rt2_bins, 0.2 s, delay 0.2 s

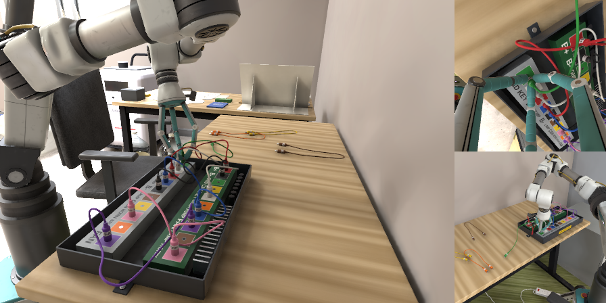R 405 -210 61, 4 -37 -93, -19 -91 36, 8, tips 0 -10 198, 9 6 199, -7 6 198. Base. Camera 187 -887 346, 44 82 -36, 89 -46 2

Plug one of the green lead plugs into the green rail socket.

0 129 127 127 128 128 128 242 128 128 128 128 128 128 128 128 128 128 128 128
